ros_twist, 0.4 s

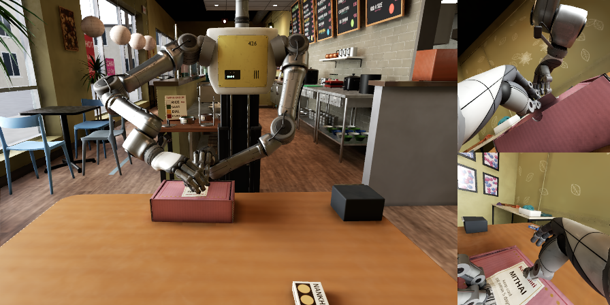R 632 -168 866, 4 62 -78, 77 48 42, 63, tips 12 12 134, 25 91 135, 7 90 135, -11 92 131. L 520 -174 849, 88 0 -48, -48 1 -88, 0, tips 17 -42 134, 25 -54 136, 6 -55 135, -11 -50 130. Base. Camera 1420 -93 1193, -96 2 -28, 2 100 0

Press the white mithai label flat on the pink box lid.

right_twist: {linear: {x: -0.001, y: 0.003, z: -0.027}, angular: {x: 0.00, y: 0.00, z: 0.00}}
right_gripper: {position: 0.063}
right_thumb: {thumb_x: 0.000, thumb_y: 0.000, thumb_z: 0.000}
right_index: {index_x: 0.000, index_y: 0.000, index_z: 0.000}
right_middle: {middle_x: 0.000, middle_y: 0.000, middle_z: 0.000}
right_ring: {ring_x: 0.000, ring_y: 0.000, ring_z: 0.000}
left_twist: {linear: {x: -0.001, y: 0.000, z: 0.001}, angular: {x: 0.00, y: 0.00, z: 0.00}}
left_gripper: {position: 0.000}
left_thumb: {thumb_x: 0.000, thumb_y: 0.000, thumb_z: 0.000}
left_index: {index_x: 0.000, index_y: 0.000, index_z: 0.000}
left_middle: {middle_x: 0.000, middle_y: -0.003, middle_z: 0.003}
left_ring: {ring_x: 0.000, ring_y: 0.000, ring_z: 0.000}
cmd_vel: {linear: {x: 0.000, y: 0.000}, angular: {z: 0.000}}
